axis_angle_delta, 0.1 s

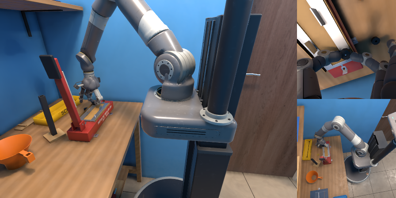R 531 -254 79, 0 0 -100, 86 -52 0, 18, tips 0 -24 158, 30 102 173, 0 18 159, -30 105 172. Base. Camera 85 561 511, 11 -90 -43, -99 -12 -1

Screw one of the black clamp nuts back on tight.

position: 0.1 0.0 -0.1; rotation: -0.01 -0.02 -1.00 27.0; gripper: 0.4; thumb: 0.0 0.9 -0.4; index: 0.0 -0.7 0.3; middle: 0.0 -1.2 -0.6; ring: 0.0 0.4 -0.3
base: 0.0 0.0 0.0
